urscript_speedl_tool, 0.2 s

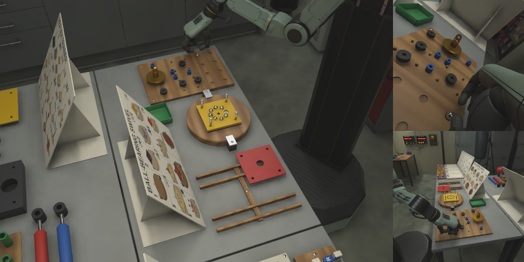R -17 1044 1380, 0 100 0, -95 0 -31, 10, tips 22 35 129, 23 77 131, 8 52 89, -14 49 80. Base. Camera 1071, -1 75 66, 100 2 0

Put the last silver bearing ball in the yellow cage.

speedl(in_tool([0.004, 0.003, 0.031, 0.00, 0.00, 0.00]), a=5)
rq_move(232)
set_thumb([0.000, 0.000, 0.000])
set_index([0.000, 0.000, 0.000])
set_middle([0.000, 0.000, 0.000])
set_ring([0.000, 0.000, 0.000])
set_base([0.000, 0.000, 0.00])
